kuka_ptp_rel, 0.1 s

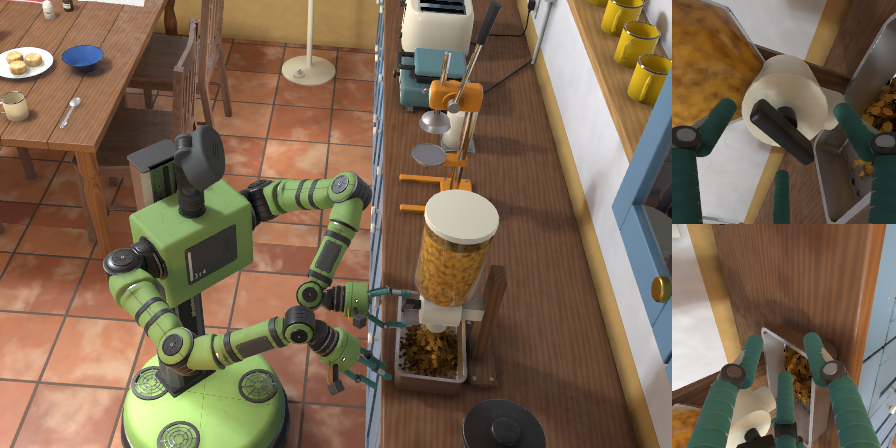R joints 91 11 -61 66 -112 65 71, 684 58 152, 60 53 -60, -7 -72 -69, 41. L joints 125 20 -129 108 -139 111 79, 590 235 176, 70 71 0, 51 -50 -70, 87. Torso joints 596. Camera 1272 -708 1501, -51 52 -69, 67 74 6

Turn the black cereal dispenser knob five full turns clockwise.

L: PTP_REL {A1 -0.06, A2 -0.08, A3 0.09, A4 -0.14, A5 0.04, A6 -0.02, A7 11.15}
